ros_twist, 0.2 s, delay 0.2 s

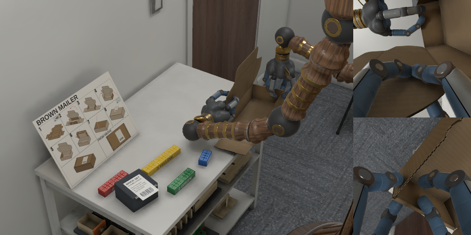R 575 -172 87, 0 0 -100, 98 20 0, 41, tips 0 -33 178, 27 0 178, 0 27 178, -34 -1 179. L 629 67 132, 17 -99 -4, -60 -7 -80, 6, tips 0 10 177, 12 -1 175, -1 -15 176, -13 -1 176. Base. Camera -609 1475 1445, 60 -53 -60, -67 -75 -1

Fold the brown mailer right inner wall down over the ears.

right_twist: {linear: {x: 0.000, y: 0.003, z: -0.014}, angular: {x: 0.00, y: 0.00, z: 0.00}}
right_gripper: {position: 0.042}
right_thumb: {thumb_x: 0.000, thumb_y: -0.006, thumb_z: -0.003}
right_index: {index_x: 0.000, index_y: 0.000, index_z: 0.000}
right_middle: {middle_x: -0.001, middle_y: 0.005, middle_z: 0.004}
right_ring: {ring_x: -0.005, ring_y: 0.006, ring_z: 0.006}
left_twist: {linear: {x: 0.000, y: 0.000, z: 0.000}, angular: {x: 0.00, y: 0.00, z: 0.00}}
left_gripper: {position: 0.000}
left_thumb: {thumb_x: 0.000, thumb_y: 0.000, thumb_z: 0.000}
left_index: {index_x: 0.000, index_y: 0.000, index_z: 0.000}
left_middle: {middle_x: 0.000, middle_y: 0.000, middle_z: 0.000}
left_ring: {ring_x: 0.000, ring_y: 0.000, ring_z: 0.000}
cmd_vel: {linear: {x: 0.000, y: 0.000}, angular: {z: 0.00}}
